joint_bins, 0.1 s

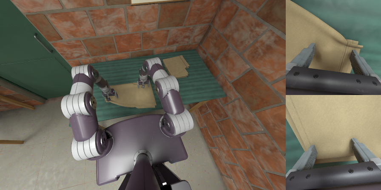R joints -5 69 18 64 0 28 11, 533 -150 805, 1 0 -100, 10 99 0, 92. L joints -1 56 27 79 0 17 -7, 472 179 821, 0 0 -100, 14 99 0, 92. Torso joints 797. Base. Camera 6 -15 1653, 45 -11 -89, -24 -97 0

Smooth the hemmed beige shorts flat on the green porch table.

128 130 128 127 128 128 128 251 128 128 128 128 128 128 128 250 128 128 128 128
